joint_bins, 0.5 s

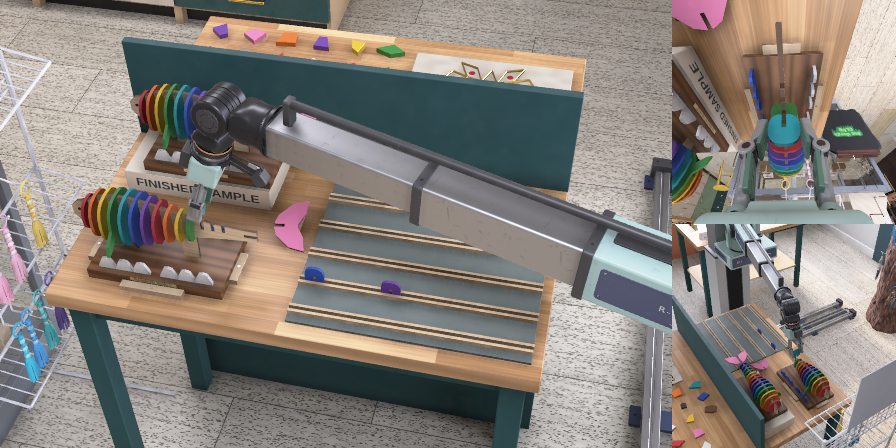R joints 15 93 236 236 4 -78 -15, 1013 -236 152, 28 0 -96, 0 100 1, 39. Torso joints 654. Base. Camera 412 955 1384, 20 -68 -70, -97 -25 -4

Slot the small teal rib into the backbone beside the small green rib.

128 122 127 127 128 136 127 0 128 128 128 128
